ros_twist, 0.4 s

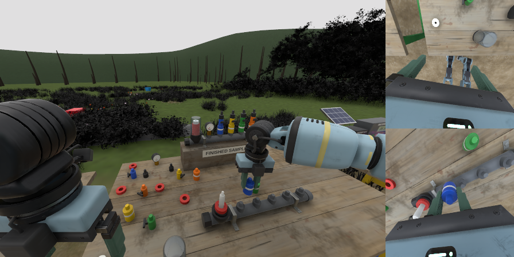R 584 -209 131, 1 0 -100, -2 -100 0, 32. L 336 180 235, 0 0 -100, 0 -100 0, 110. Base. Camera 217 0 500, 93 0 -37, 0 -100 0

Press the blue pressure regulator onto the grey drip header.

right_twist: {linear: {x: -0.029, y: -0.078, z: -0.019}, angular: {x: 0.00, y: 0.00, z: 0.00}}
right_gripper: {position: 0.000}
left_twist: {linear: {x: 0.000, y: 0.000, z: 0.000}, angular: {x: 0.00, y: 0.00, z: 0.00}}
left_gripper: {position: 0.110}
cmd_vel: {linear: {x: 0.000, y: 0.000}, angular: {z: 0.000}}
